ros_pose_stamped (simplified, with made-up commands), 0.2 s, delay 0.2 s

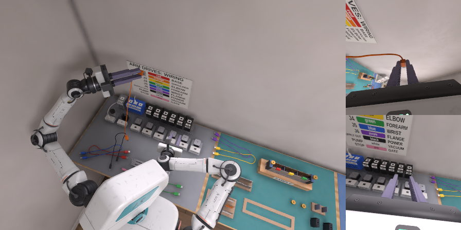R 510 -10 230, 83 5 -56, 6 -100 -1, 38. L 542 196 650, 68 -74 -2, 16 13 98, 17. Base. Camera 55 -134 1274, 48 16 -86, 36 -93 3
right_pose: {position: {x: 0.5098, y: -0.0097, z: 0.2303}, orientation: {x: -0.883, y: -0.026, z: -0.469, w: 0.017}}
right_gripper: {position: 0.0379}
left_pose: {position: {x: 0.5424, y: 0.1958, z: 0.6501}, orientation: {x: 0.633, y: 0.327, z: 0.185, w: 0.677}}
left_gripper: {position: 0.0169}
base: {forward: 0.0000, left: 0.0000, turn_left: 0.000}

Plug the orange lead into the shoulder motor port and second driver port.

right_pose: {position: {x: 0.5105, y: 0.0290, z: 0.1980}, orientation: {x: -0.885, y: -0.011, z: -0.465, w: 0.007}}
left_pose: {position: {x: 0.5672, y: 0.0931, z: 0.6707}, orientation: {x: 0.599, y: 0.277, z: 0.263, w: 0.704}}
left_gripper: {position: 0.0000}
